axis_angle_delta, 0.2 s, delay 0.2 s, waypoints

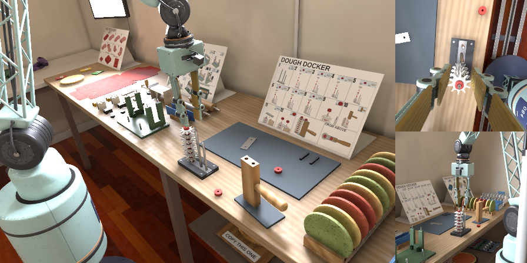R 489 -272 215, 0 -1 -100, -100 3 0, 42. Camera -23 -1017 672, 50 71 -50, 76 -63 -13

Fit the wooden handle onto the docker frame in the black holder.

position: -0.6 -5.5 1.0; rotation: 0.26 0.04 0.96 1.3
